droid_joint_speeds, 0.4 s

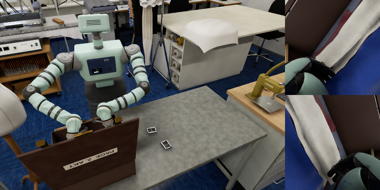R joints 74 54 -87 93 58 -76 83, 579 -254 48, 1 -37 -93, 99 10 -3, 34, tips 12 16 104, 18 63 105, 3 63 105. L joints 73 16 -70 77 69 -104 113, 528 -27 52, -13 7 -99, -99 -12 12, 58, tips 13 -4 104, 18 -74 105, 3 -74 106. Torso joints 258. Base. Camera 1261 -24 935, -77 20 -61, 27 96 -2

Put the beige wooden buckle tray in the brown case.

[0.00, 0.00, 0.00, 0.00, 0.00, 0.00, 0.00, 0.58, 0.000, 0.000, 0.000, 0.000, 0.000, 0.000, 0.000, 0.000, 0.000, 0.00, 0.00, -0.02, 0.01, -0.07, 0.01, 0.03, 0.15, 0.000, 0.014, 0.000, 0.000, -0.015, 0.000, 0.000, -0.015, 0.000, 0.000, 0.000, 0.000, 0.000]
